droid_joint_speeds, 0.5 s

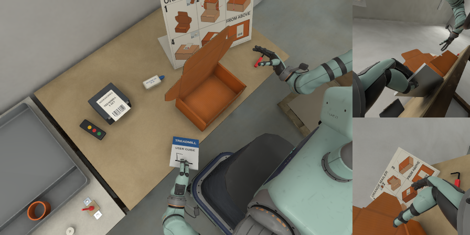R joints 12 95 -53 142 101 78 31, 415 -304 151, 77 63 14, 64 -72 -28, 81, tips 13 -10 103, 18 89 104, 3 90 105. L joints -24 17 9 127 135 -63 -74, 316 193 56, 55 -67 -51, -32 39 -86, 1, tips 13 -33 103, 17 -47 105, 3 -47 104. Torso joints 187. Base. Camera 284 319 858, 21 -27 -94, -69 -73 5

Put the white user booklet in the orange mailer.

[0.00, 0.00, 0.00, 0.00, 0.00, 0.00, 0.00, 0.00, 0.000, 0.000, 0.000, 0.000, 0.000, 0.000, 0.000, 0.000, 0.000, 0.29, 0.40, 0.00, 0.41, -0.23, 0.38, 0.67, 1.00, 0.000, 0.000, 0.000, 0.000, 0.003, 0.001, 0.001, 0.003, -0.001, 0.000, 0.000, 0.000, 0.000]
